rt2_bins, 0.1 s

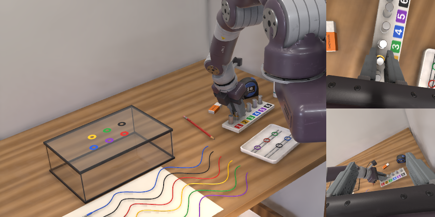R 500 10 395, 63 69 -37, 59 -73 -36, 94. L 536 251 43, 31 -28 -91, -67 -74 0, 19. Camera -928 407 864, 88 5 -48, 1 -100 -7

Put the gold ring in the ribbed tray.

0 128 128 128 128 128 128 0 128 128 132 128 128 128 210
